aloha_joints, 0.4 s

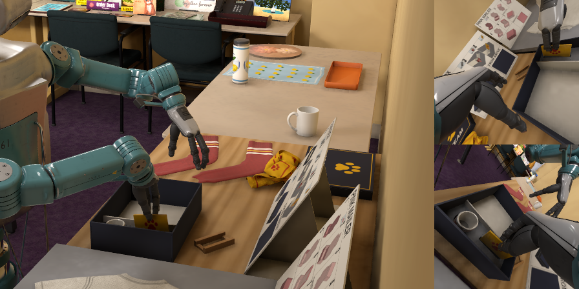R joints 83 16 -77 80 95 -63 -52, 515 38 103, 14 5 -99, -27 96 1, 0, tips 15 39 124, 22 53 125, 5 52 125. L joints 54 58 -36 123 58 -80 29, 501 252 162, 0 0 -100, -94 34 0, 96, tips 15 9 124, 22 -103 125, 4 -103 125. Torso joints 241. Base. Camera 1230 -1196 865, -37 85 -38, 91 41 2
[0.946, 1.013, -0.627, 2.147, 1.016, -1.389, 0.510, 1.00, 0.015, 0.009, 0.124, 0.022, -0.103, 0.125, 0.004, -0.103, 0.125, 1.447, 0.287, -1.346, 1.398, 1.653, -1.094, -0.908, 0.00, 0.015, 0.039, 0.124, 0.022, 0.053, 0.125, 0.005, 0.052, 0.125, 0.241, 0.000, 0.000, 0.000]

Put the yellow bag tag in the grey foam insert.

[0.946, 1.013, -0.627, 2.147, 1.015, -1.389, 0.510, 1.00, 0.015, 0.008, 0.124, 0.021, -0.102, 0.125, 0.004, -0.103, 0.125, 1.439, 0.240, -1.334, 1.285, 1.713, -1.153, -0.954, 0.00, 0.015, 0.051, 0.120, 0.020, 0.046, 0.122, 0.005, 0.046, 0.122, 0.241, 0.000, 0.000, 0.000]
